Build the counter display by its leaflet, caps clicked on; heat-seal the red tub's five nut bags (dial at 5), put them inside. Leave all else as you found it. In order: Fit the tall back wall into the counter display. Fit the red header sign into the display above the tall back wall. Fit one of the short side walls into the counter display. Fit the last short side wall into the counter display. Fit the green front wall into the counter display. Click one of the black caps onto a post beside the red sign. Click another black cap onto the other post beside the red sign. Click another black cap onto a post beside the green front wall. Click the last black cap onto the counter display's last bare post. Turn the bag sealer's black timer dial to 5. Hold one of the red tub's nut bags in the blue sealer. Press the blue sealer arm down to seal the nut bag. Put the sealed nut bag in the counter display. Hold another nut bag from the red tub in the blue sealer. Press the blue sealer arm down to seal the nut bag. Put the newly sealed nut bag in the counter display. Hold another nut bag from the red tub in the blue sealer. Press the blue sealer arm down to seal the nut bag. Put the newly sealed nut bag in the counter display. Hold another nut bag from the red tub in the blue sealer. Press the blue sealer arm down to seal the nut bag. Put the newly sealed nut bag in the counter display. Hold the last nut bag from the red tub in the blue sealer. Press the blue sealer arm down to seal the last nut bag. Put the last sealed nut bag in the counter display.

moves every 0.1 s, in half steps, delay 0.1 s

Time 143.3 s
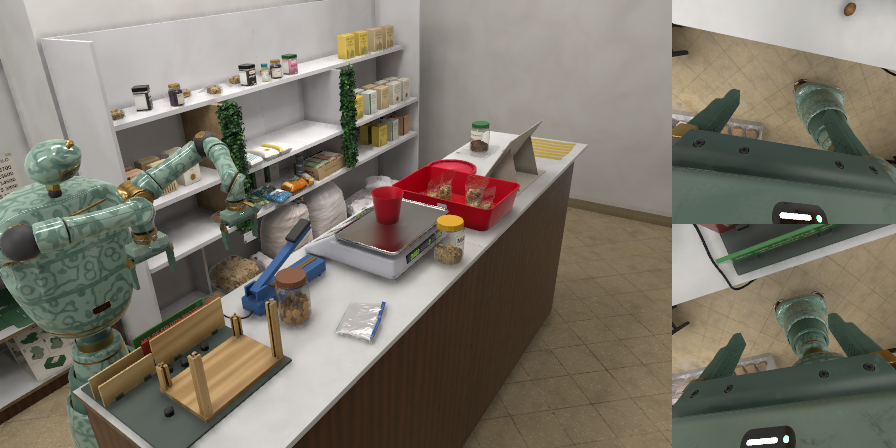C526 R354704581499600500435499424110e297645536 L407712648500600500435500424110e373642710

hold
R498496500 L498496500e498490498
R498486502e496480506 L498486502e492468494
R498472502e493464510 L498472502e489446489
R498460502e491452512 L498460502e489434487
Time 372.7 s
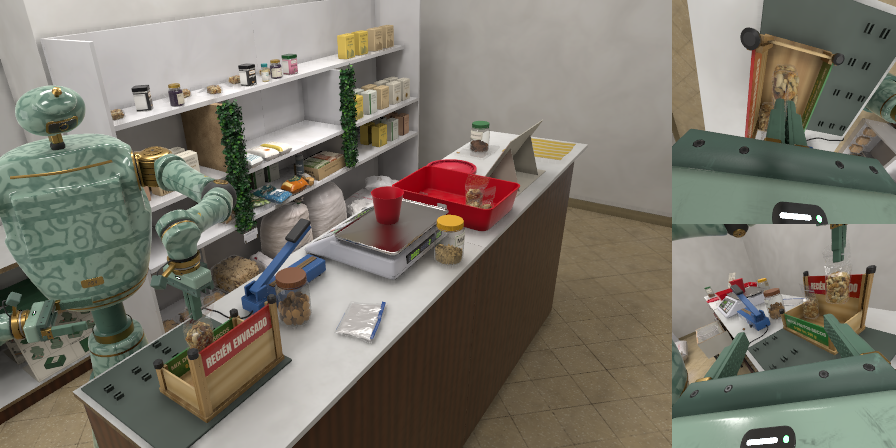C526 R336687520596504529529500404100e222645504 L409679498500600500420500561002e414636569

hold
hold
hold
hold
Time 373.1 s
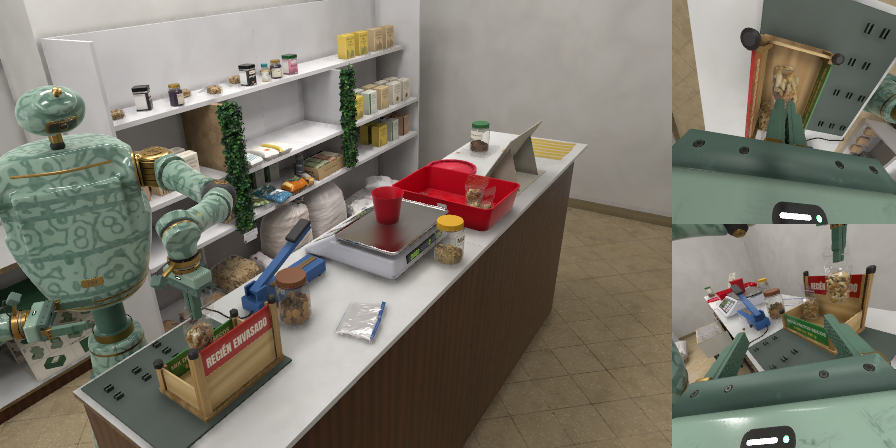C526 R336687520596504529529500404100e222645504 L409679498500600500420500561002e414636569

hold
hold
hold
hold
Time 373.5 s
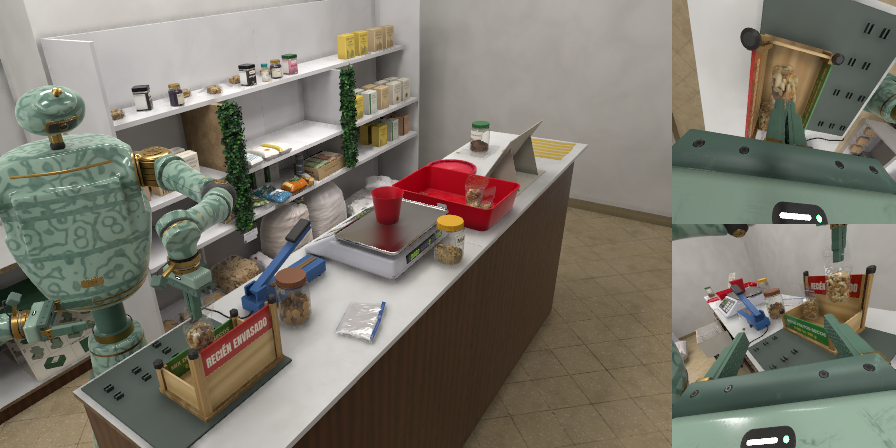C526 R336687520596504529529500404100e222645504 L409679498500600500420500561002e414636569

hold
hold
hold
hold
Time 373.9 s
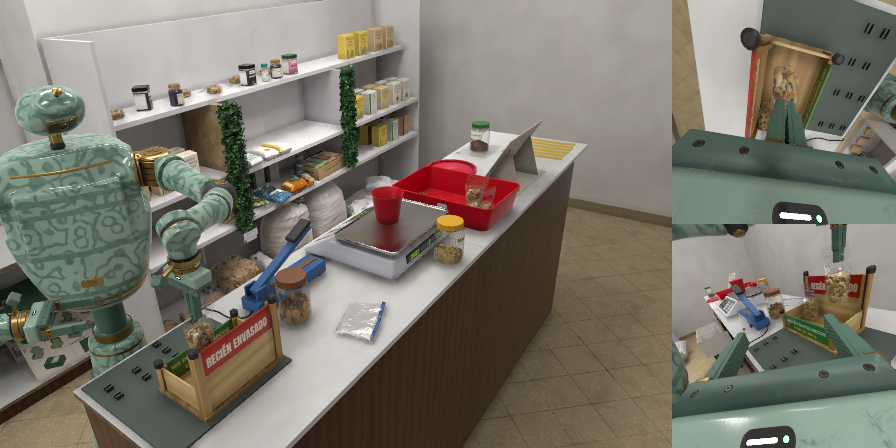C526 R336687520596504529529500404100e222645504 L409679498500600500420500561002e414636569

hold
hold
hold
hold
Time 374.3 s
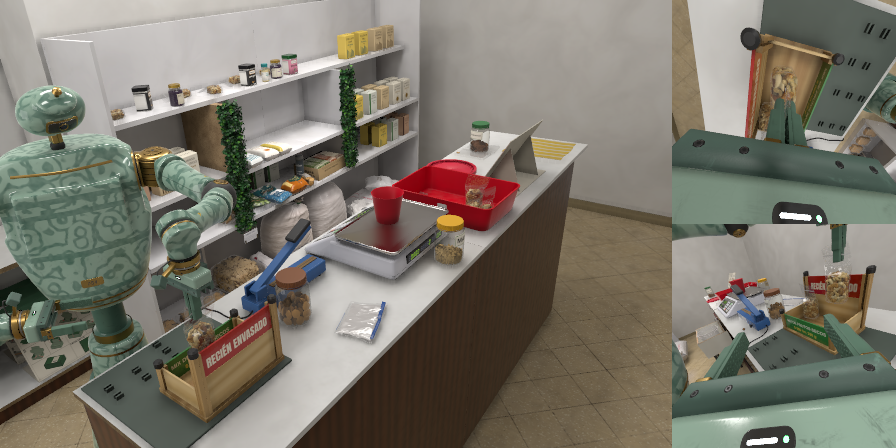C526 R336687520596504529529500404100e222645504 L409679498500600500420500560002e414636569

hold
hold
hold
hold
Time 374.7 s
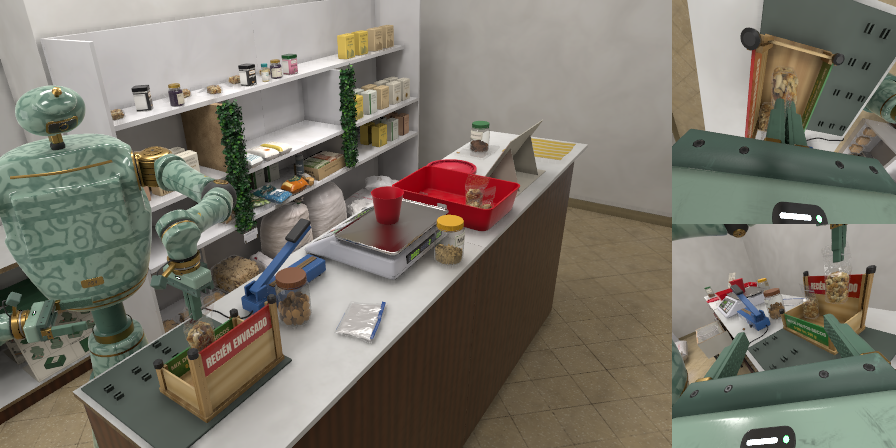C526 R336687520596504529529500404100e222645504 L409679498500600500420500561002e414636569

hold
hold
hold
L502528496500502500500
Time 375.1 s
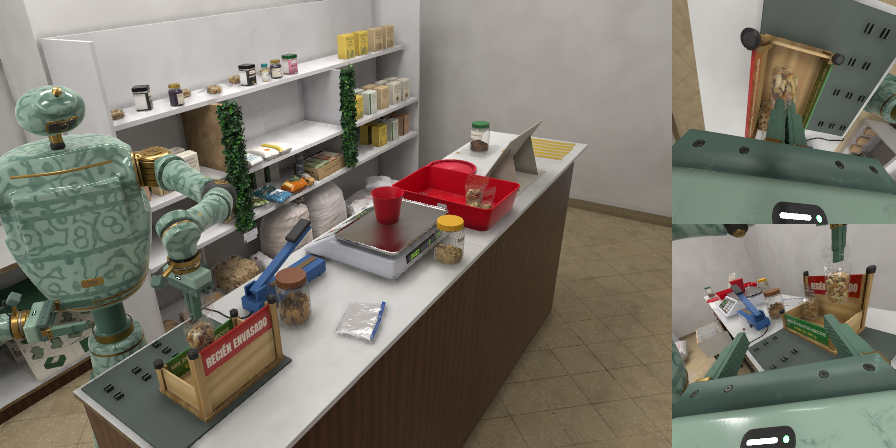C526 R336687520596504529529500404100e222645504 L409679498500600500420500561002e414636569

L502560494
L502580494
L502580494
L504568494
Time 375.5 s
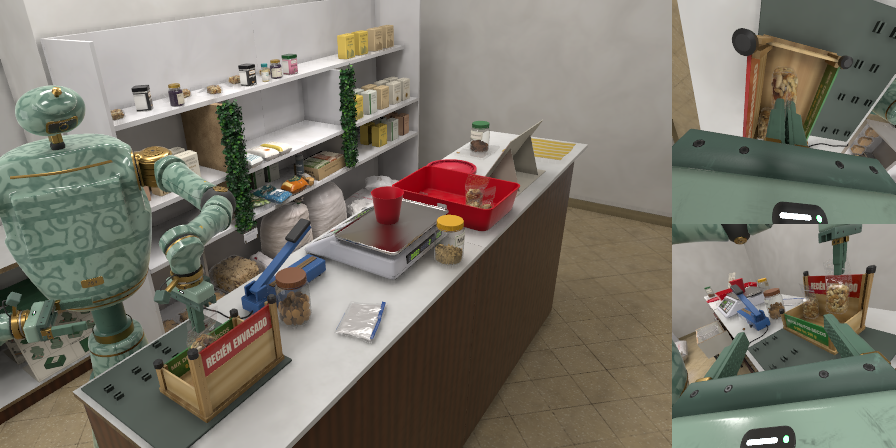C526 R336687520596504529529500404100e222645504 L410692497500600501421500561002e412644568

L508552492
L509536490
L507528490
L504524494
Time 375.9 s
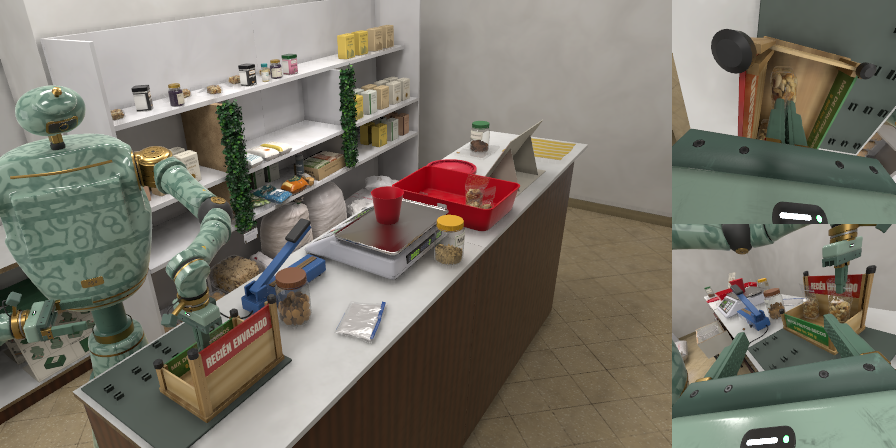C526 R336687520596504529529500404100e222645504 L411703495500600500421500561002e409648567

L500520498
L500510500
hold
hold
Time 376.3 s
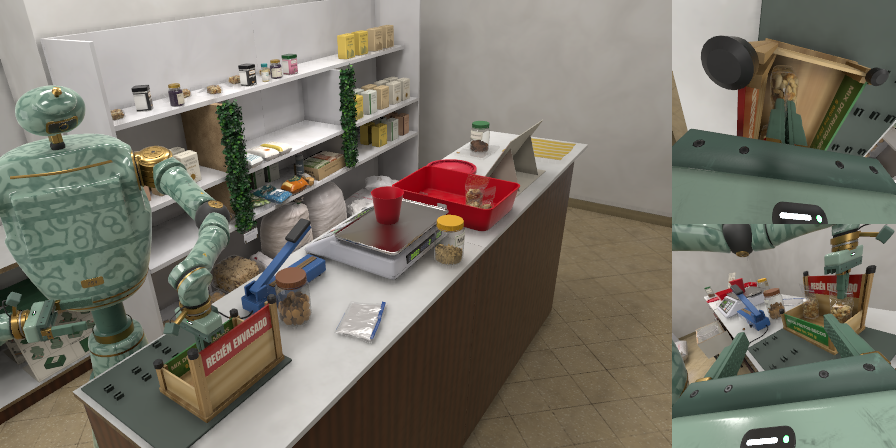C526 R336687520596504529529500404100e222645504 L412706494500600500421500561002e408649566

hold
L500500502500500500518
hold
hold
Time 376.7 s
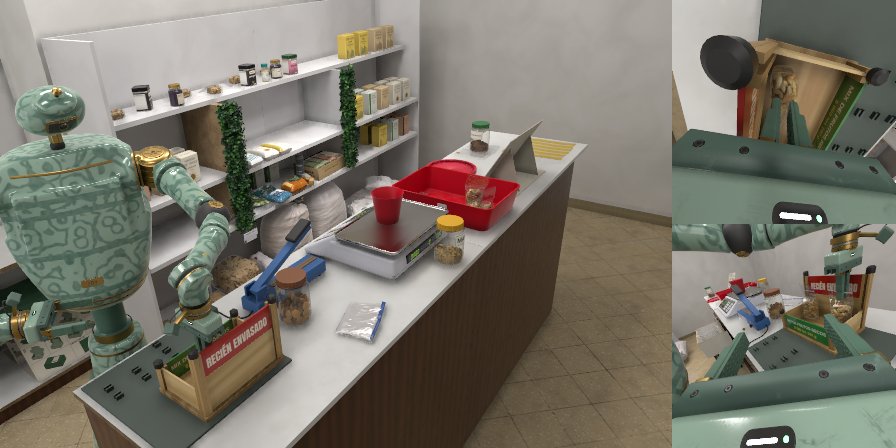C526 R336687520596504529529500404100e222645504 L412706494500600500421500561020e408650566

hold
hold
L500482500
L500454500
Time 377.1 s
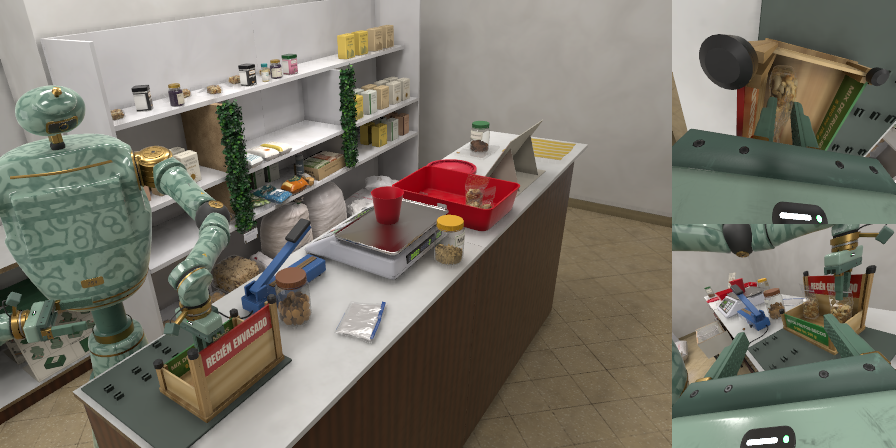C526 R336687520596504529529500404100e222645504 L412705494500600500421500561020e408649566

L500428502
L498414502
L496404506
L493396510500500500503
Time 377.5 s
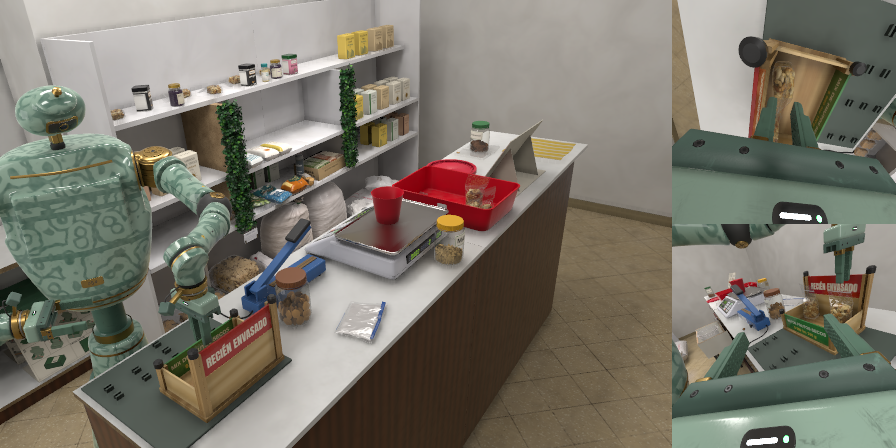C526 R336687520596504529529500404100e222645504 L411688494500600500421501561020e411641567

L504404528500498500500
L521424551500494502500
L542454575500492502500
L555480587500490502503
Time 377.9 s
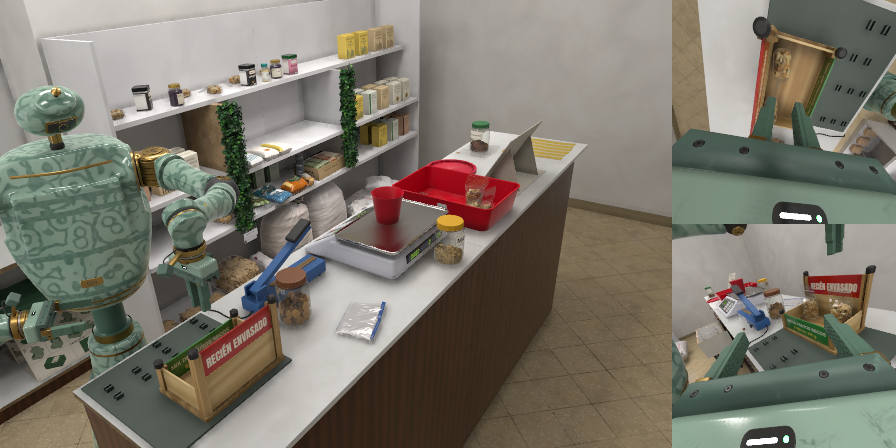C526 R336687520596504529529500404100e222645504 L415672504500600498419501559023e419633575

L559498594500490502500
L559502594498490502503
L559502594498490502500
L561502594500488502500
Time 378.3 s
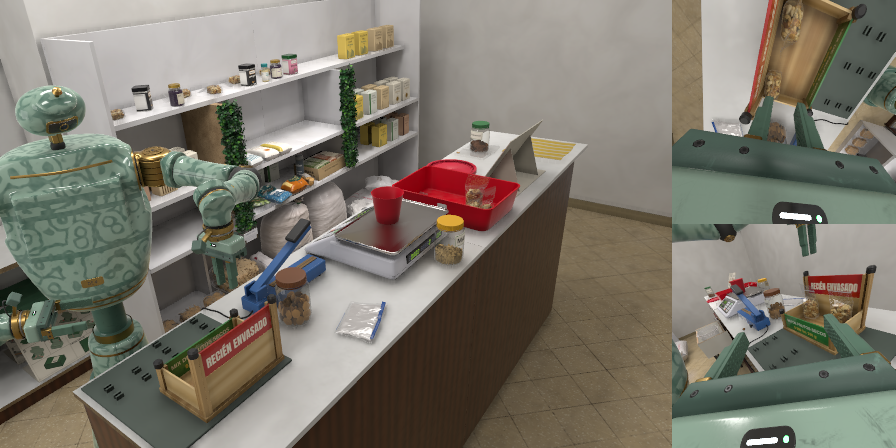C526 R336687520596504529529500404100e222645504 L427672523500600496415502552029e430634595

L561504594500488502500
L561502594500490502504
L561502594498490502500
L559502594498490502500
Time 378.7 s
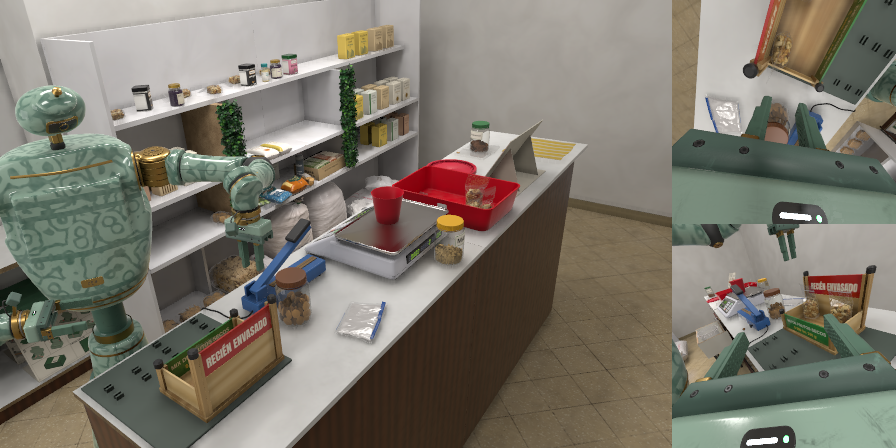C526 R336687520596504529529500404100e222645504 L440672543499600495411501545033e435634616

L559500594500490502500
L559500592500490502505
L559502592498490502500
L559502592498490500500
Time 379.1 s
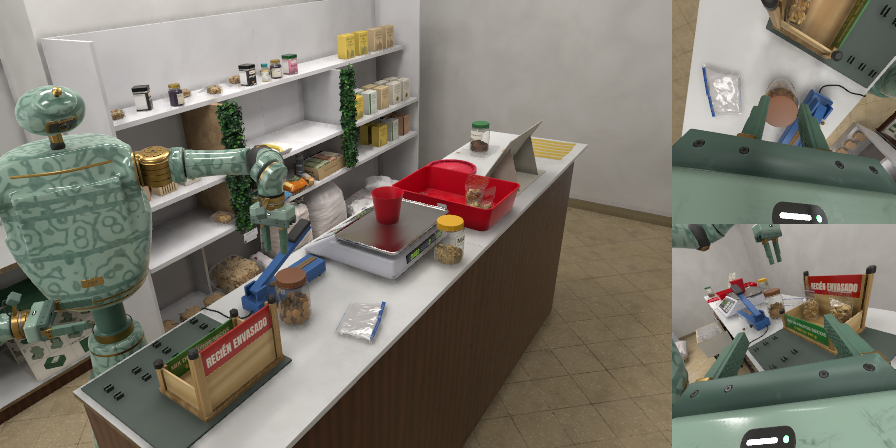C526 R336687520596504529529500404100e222645504 L452673562498600493408501539038e434632634

L561500592498490500500
L559500592498488502504
L559500592498488502500
L559500590500490500500
